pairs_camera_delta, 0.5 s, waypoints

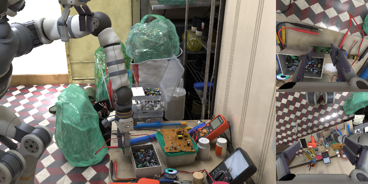R -180 -165 856, 1 91 41, 29 -40 87, 120. L -51 221 1154, 1 91 41, -30 -39 87, 51. Camera 722, -1 -91 -41

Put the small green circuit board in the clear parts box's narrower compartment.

R: position x=+0 y=+0 z=+0 | L: position x=-1 y=-29 z=-12 rotation rx=+0.0 ry=-0.1 rz=+0.1 grip=-10
